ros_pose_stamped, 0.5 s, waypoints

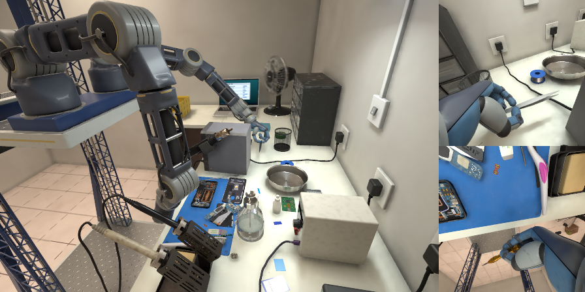R 506 -173 60, -61 71 -36, -10 -51 -85, 0, tips 20 36 102, 20 49 106, 4 41 103, -9 32 50. L 798 298 59, 5 -58 -81, -100 -7 -1, 0, tips 15 -29 90, 16 -46 92, 6 -37 57, -9 -35 51. Camera 813 -630 516, -21 87 -45, 98 20 -6
right_pose: {position: {x: 0.5056, y: -0.1726, z: 0.0598}, orientation: {x: -0.815, y: -0.115, z: 0.304, w: 0.480}}
right_gripper: {position: 0.0000}
right_thumb: {thumb_x: 0.0196, thumb_y: 0.0362, thumb_z: 0.1017}
right_index: {index_x: 0.0202, index_y: 0.0487, index_z: 0.1057}
right_middle: {middle_x: 0.0043, middle_y: 0.0408, middle_z: 0.1031}
right_ring: {ring_x: -0.0085, ring_y: 0.0321, ring_z: 0.0496}
left_pose: {position: {x: 0.7984, y: 0.2976, z: 0.0586}, orientation: {x: 0.696, y: -0.651, z: 0.226, w: 0.205}}
left_gripper: {position: 0.0000}
left_thumb: {thumb_x: 0.0150, thumb_y: -0.0293, thumb_z: 0.0902}
left_index: {index_x: 0.0160, index_y: -0.0462, index_z: 0.0921}
left_middle: {middle_x: 0.0057, middle_y: -0.0370, middle_z: 0.0569}
left_ring: {ring_x: -0.0085, ring_y: -0.0350, ring_z: 0.0508}

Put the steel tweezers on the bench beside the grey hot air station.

right_pose: {position: {x: 0.5058, y: -0.1727, z: 0.0596}, orientation: {x: -0.815, y: -0.115, z: 0.304, w: 0.480}}
right_thumb: {thumb_x: 0.0155, thumb_y: 0.0406, thumb_z: 0.1001}
right_index: {index_x: 0.0185, index_y: 0.0412, index_z: 0.1031}
right_middle: {middle_x: 0.0045, middle_y: 0.0408, middle_z: 0.1031}
right_ring: {ring_x: -0.0085, ring_y: 0.0320, ring_z: 0.0496}
left_pose: {position: {x: 0.7700, y: 0.2832, z: 0.2263}, orientation: {x: 0.703, y: -0.641, z: 0.230, w: 0.204}}
left_gripper: {position: 0.0003}
left_thumb: {thumb_x: 0.0155, thumb_y: -0.0324, thumb_z: 0.0890}
left_index: {index_x: 0.0164, index_y: -0.0433, index_z: 0.0904}
left_middle: {middle_x: 0.0058, middle_y: -0.0370, middle_z: 0.0570}
left_ring: {ring_x: -0.0085, ring_y: -0.0350, ring_z: 0.0509}
